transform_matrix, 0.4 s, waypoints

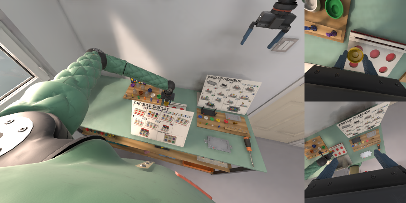R 851 -255 594, 0 0 -100, 0 -100 0, 110. L 711 123 77, 0 0 -100, 17 -99 0, 46. Base. Head 22 52. Camera 137 26 838, 56 23 -79, 37 -93 -1
right matrix: 1.000 -0.001 -0.002 0.851 -0.001 -1.000 0.000 -0.255 -0.002 0.000 -1.000 0.594; gripper: 0.110
left matrix: 0.986 0.168 -0.002 0.711 0.168 -0.986 0.002 0.123 -0.002 -0.002 -1.000 0.077; gripper: 0.046
base: 0.000 0.000 0.000
head: 0.384 0.906

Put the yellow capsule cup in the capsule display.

right matrix: 1.000 -0.001 0.000 0.851 -0.001 -1.000 -0.001 -0.255 0.000 0.001 -1.000 0.594
left matrix: 0.986 0.167 0.001 0.709 0.167 -0.986 -0.002 0.110 0.001 0.003 -1.000 0.067; gripper: 0.036
